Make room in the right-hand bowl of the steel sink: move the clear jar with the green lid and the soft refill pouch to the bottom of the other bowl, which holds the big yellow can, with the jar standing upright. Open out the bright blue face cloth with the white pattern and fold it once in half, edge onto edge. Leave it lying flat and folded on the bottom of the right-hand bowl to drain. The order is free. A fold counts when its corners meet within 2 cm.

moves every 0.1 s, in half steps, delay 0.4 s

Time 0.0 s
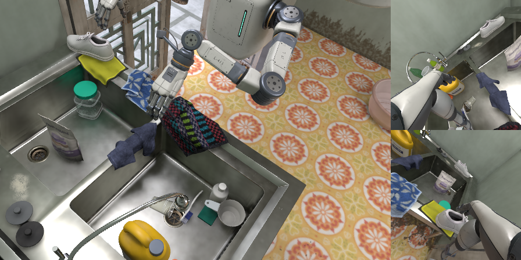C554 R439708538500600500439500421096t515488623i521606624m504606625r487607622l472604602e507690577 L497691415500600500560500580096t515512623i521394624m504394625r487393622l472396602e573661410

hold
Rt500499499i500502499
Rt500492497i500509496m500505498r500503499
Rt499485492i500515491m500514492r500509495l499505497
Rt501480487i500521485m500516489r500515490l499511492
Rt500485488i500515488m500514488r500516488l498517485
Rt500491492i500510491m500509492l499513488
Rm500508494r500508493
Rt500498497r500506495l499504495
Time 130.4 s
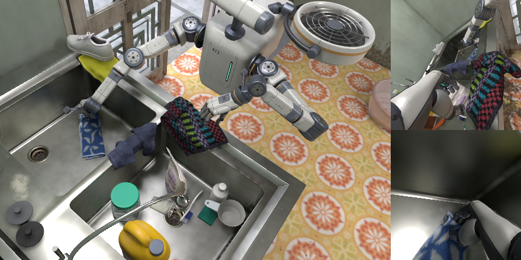C554 R407807483491600497463500593023t515531624i520568625m504569625r488565622l473567609e463725501 L542724427492599489600509504036t515479624i521428625m504428625r487427622l473426609e629707414

Rt500487499i500508499m500510500r500514498l500506499
Rt500491499i500505499m500507500r500511499l500503499
Rr500504500
Rt499497499i499500500r500498501
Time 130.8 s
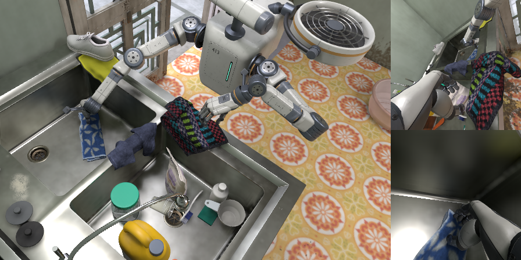C554 R407807483491600497463500593055t515513625i521583626m504582625r488580622l473584610e463725501 L542724427492599489600509504036t515479624i521428625m504428625r487427622l473426609e629707414

R499502502t500503500i500497500m500501500r500492500l500496500
Rt500510501i500494501m500498500r500493500
R499502504t501515500i500492500m500496500
Rt500513500i500493500m500496500r500497500l500499500
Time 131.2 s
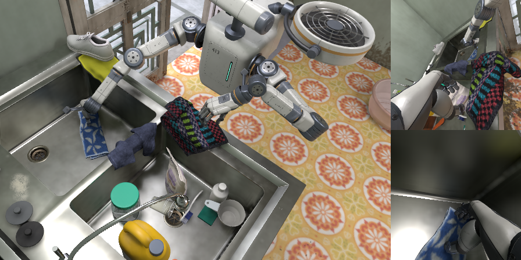C554 R406807483491600497463500593071t515503624i521589625m504589625r487590621l473588609e463725501 L542724427492599489600509504036t515479624i521428625m504428625r487427622l473426609e629707414

R499500502t500507500i500495500m500496500r500496500l500497500
R499500502i500496500m500495500r500494500l500494500
R499500504r500494500l500494500
R497502503i500498500m500497501r500495500l500495500
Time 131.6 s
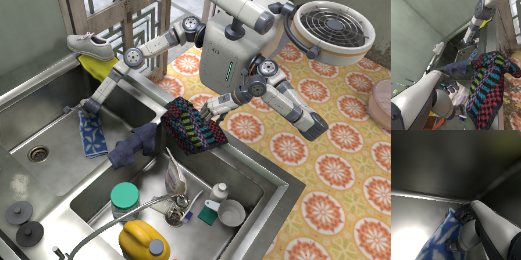C554 R406807484491600497463500593055t516514624i521583625m504586625r488583621l473584609e463725502 L542724427492599489600509504036t515479624i521428625m504428625r487427622l473426609e629707414

R497500501i500498500m500498501r500496500
R499500502m500498500r500497500l500498500
R499496502r500497500l500498500
R499490502i500499500m500499500e493482506
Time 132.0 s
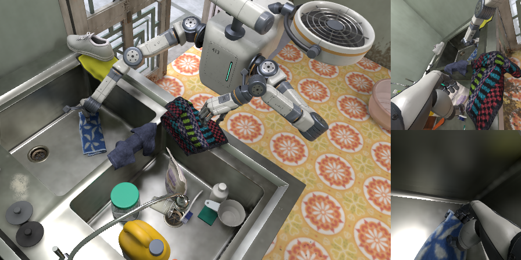C554 R406807484491600497463500593047t515518624i521578625m504581625r488577621l473578609e463725502 L542724427492599489600509504036t515479624i521428625m504428625r487427622l473426609e629707414

R500480500497498501500l500498500
R500470500496496500500m500499500r500499500
R501460496496494500500t500490500i500509500m500507500r500513500l500513500
R503454493494492500500t500489500i500510500m500509500l500512501
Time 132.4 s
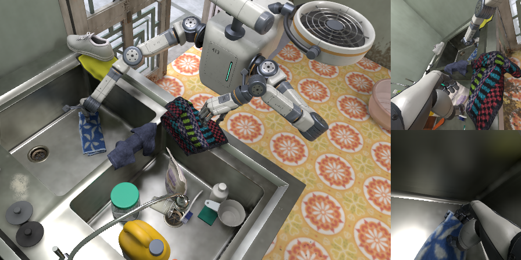C554 R406806485491600497463500593044t515518624i521577625m504578625r488573621l473575609e462723503 L542724427492599489600509504036t515479624i521428625m504428625r487427622l473426609e629707414

R505450487492490499500r500512500
R507450481492488499500m500503500l500503500
R509448476493486497500r500502500l500503499
R508452478493486497500
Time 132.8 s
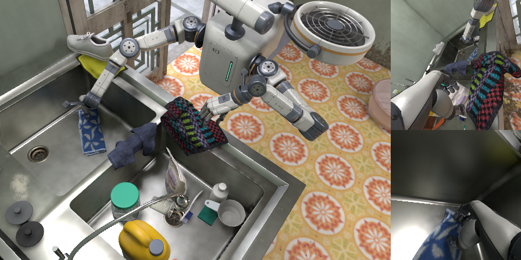C554 R406799484491599493460502592053t515513624i521581625m504582625r488579622l473582610e457714510 L542724427492599489600509504036t515479624i521428625m504428625r487427622l473426609e629707414

R507464481494490498500l500502499e496474516
R505476487496492499500l499504499e498480510
Re499490502
hold
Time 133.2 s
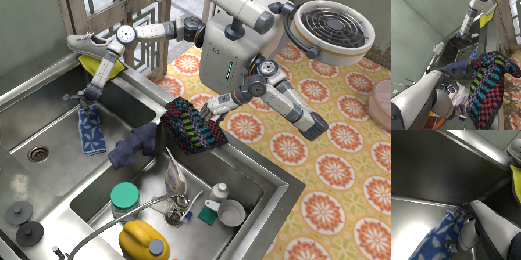C554 R408787479493599486451509587064t515507624i521586625m504586625r488587622l473587610e454706517 L542724427492599489600509504036t515479624i521428625m504428625r487427622l473426609e629707414

Rl500501500
Rl500499500
R501500498t500491500i500509500m500509500r500509500l500507497
R503500493500494500500t500482499i500520499m500519500r500520500l499515493
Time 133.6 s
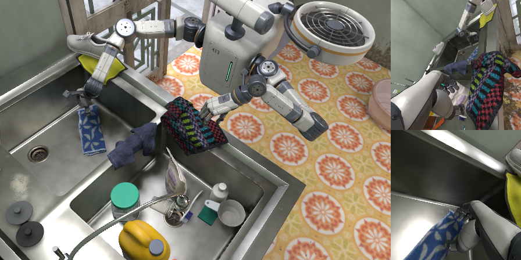C554 R409783477494598484447511584064t515507624i521586625m504586625r488587622l472590609e454703517 L542724427492599489600509504036t515479624i521428625m504428625r487427622l473426609e629706414

R504500484500486500500t500483499m500517500l500512495
R506502477500478500500m500510500l500507496
R507502469501472503500
R509502465501468503500
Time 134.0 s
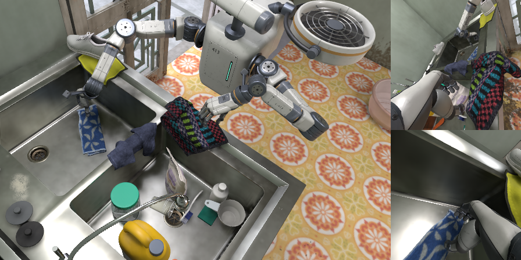C554 R409783477494598484447511584075t515502624i521592626m504592625r487593622l472594607e454704517 L542724427492599489600509504036t515479624i521428625m504428625r487427622l473426609e629706414

R509502463501466503500
R510504461501466503500
R510504461502466501500
R511504464502466501500
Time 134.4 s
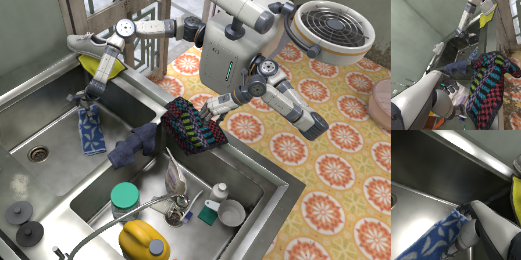C554 R410783471496599483433510573096t515488623i521606624m504606626r487607622l473601604e454703516 L542724427492599489600509504036t515479624i521428625m504428625r487427622l473426609e629706414

R513506464502466501500e502498490
R515508465503464499500e502494488
R514508467503466497500
R514510467503466497500
